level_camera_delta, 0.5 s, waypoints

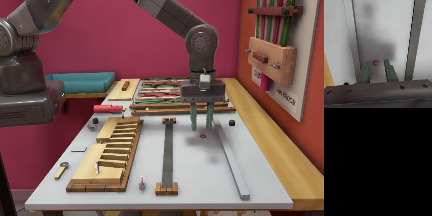R 95 297 667, 0 100 -1, -100 0 -2, 29. Base. Camera 349, -1 34 94, 100 4 0

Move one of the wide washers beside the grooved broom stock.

R507509509500500500500 B500500500
